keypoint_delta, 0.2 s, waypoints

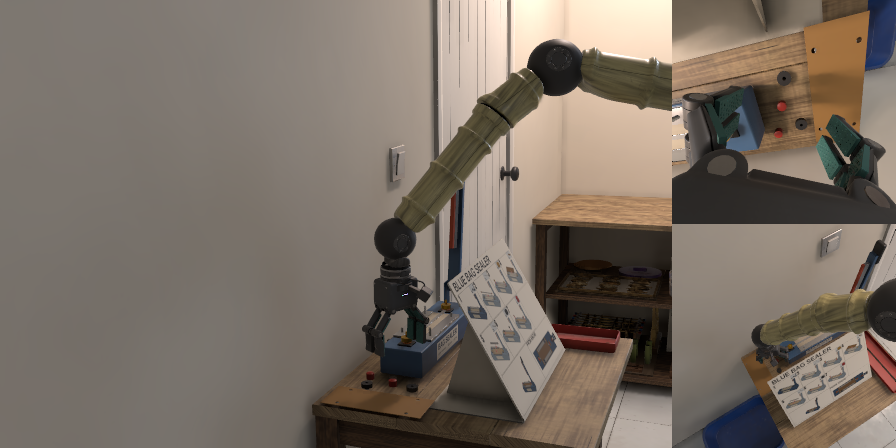R 108 593 1662, -1 100 4, -81 2 -59, 101. Base. Camera 691, -1 19 98, 100 3 0

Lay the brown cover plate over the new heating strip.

R477532461481502517521500474 B500500500
